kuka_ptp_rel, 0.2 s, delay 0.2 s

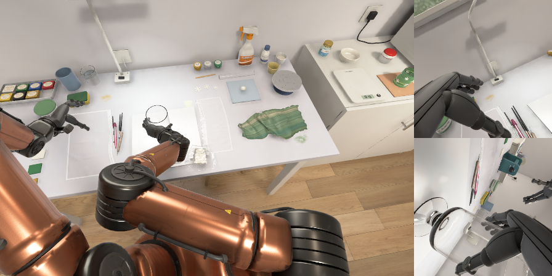R joints -68 102 -53 103 5 -54 -20, 542 106 870, 85 -18 -49, 21 98 0, 76, tips 14 -6 105, 18 82 105, 4 83 105, -11 82 102. L joints 17 47 -27 99 -66 -50 59, 561 360 958, 35 -42 -84, -94 -16 -31, 81, tips 13 11 103, 18 -89 104, 3 -90 105, -11 -90 102. Torso joints 186. Camera 47 -10 1559, 50 -8 -86, -16 -99 0

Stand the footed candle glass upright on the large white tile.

R: PTP_REL {A1 0.23, A2 0.69, A3 0.26, A4 -0.56, A5 0.62, A6 -0.06, A7 -0.26}
R: GRIP(60.9)
R: SET_thumb({thumb_x -1.1, thumb_y -1.0, thumb_z -0.8})
R: SET_ring({ring_x -0.1, ring_y 1.4, ring_z 0.7})
